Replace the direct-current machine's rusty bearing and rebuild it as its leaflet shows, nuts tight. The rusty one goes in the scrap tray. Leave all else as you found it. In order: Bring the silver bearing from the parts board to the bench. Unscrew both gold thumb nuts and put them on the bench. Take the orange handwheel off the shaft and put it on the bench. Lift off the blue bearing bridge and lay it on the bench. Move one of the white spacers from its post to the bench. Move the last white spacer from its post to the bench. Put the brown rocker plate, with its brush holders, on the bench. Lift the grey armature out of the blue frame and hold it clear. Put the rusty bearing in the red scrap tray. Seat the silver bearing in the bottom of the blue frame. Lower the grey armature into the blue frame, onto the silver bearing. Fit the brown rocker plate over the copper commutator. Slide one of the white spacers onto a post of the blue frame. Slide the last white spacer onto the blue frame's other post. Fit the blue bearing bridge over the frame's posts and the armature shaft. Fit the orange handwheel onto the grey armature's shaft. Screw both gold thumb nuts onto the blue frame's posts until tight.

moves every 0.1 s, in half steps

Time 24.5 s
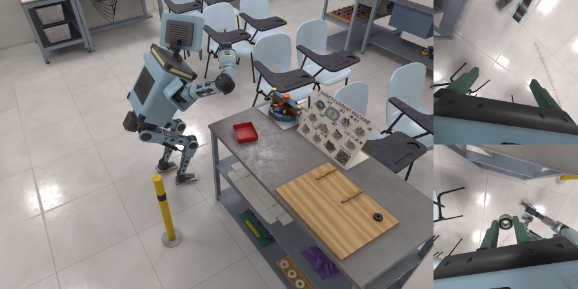C542 R501795755500600500445500416031e496763682 L439806850500600500418500557110e393781905

B568507417
B568507418
B567507420
B567507420
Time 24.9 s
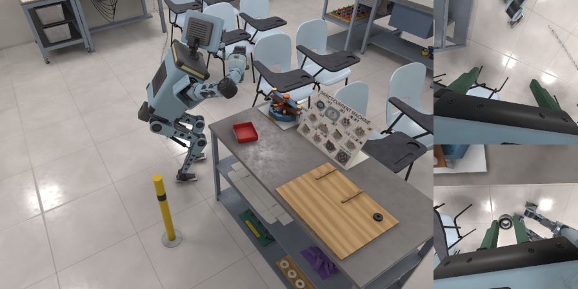C542 R525795737500600500424500435031e500763669 L492806845500600500437500578110e456781911

B565507422
B562507426
B560507427
B557507431
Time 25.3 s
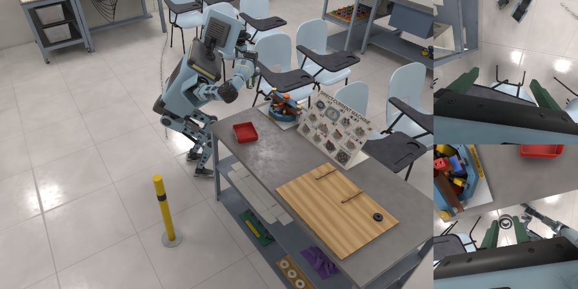C542 R540795717500600500411500454031e500762657 L533806830500600500457500590110e514781902

B553506436
B550506440
B546506445
B541506451
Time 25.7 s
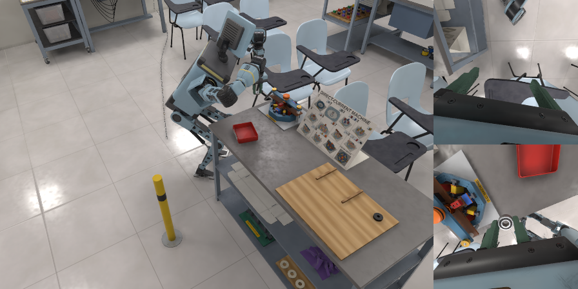C542 R549795700500600500404500471031e498763647 L562806812500600500474500596110e558781886

B537505455
B532504461
B527504467
B522504473
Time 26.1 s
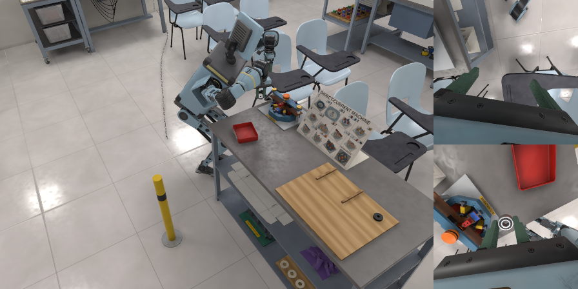C542 R552795688500600500402500482031e496763641 L579806798500600500485500599110e585781870

B516503481
B511502487
B505501493
hold
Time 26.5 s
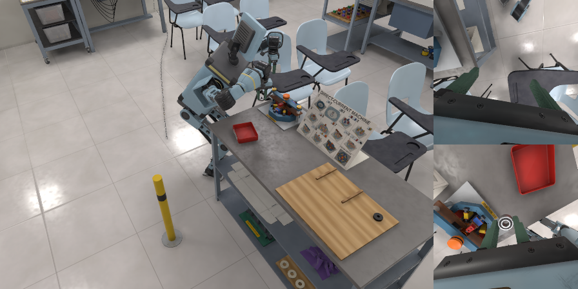C542 R553795684500600500401500486031e495762639 L583806794500600500488500599110e594781864

hold
hold
hold
hold
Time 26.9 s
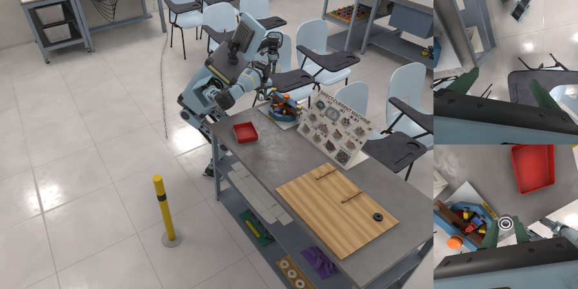C542 R553795685500600500401500485031e495762639 L583806794500600500488500599110e594781865

B503498494
B508495481
B514492470
B514491470
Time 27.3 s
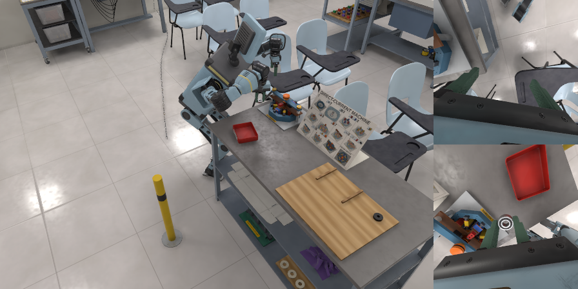C542 R549795676500600500400500492031e490762635 L587806783500600500495500600110e600781855

B508494483
hold
hold
B497502507
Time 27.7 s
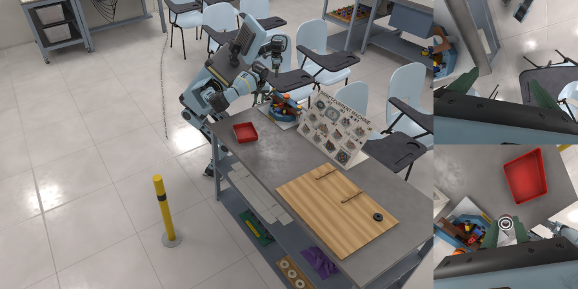C542 R548795674500600500400500493031e487762633 L587806780500600500496500600110e604781849

B493504516
B493504515
hold
hold
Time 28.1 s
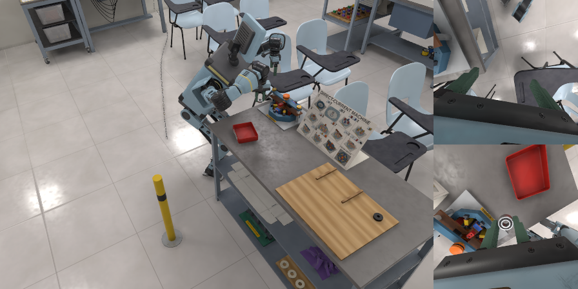C542 R550795678500600499400500490031e490762635 L585806786500600500493500600110e600781856

hold
hold
hold
hold
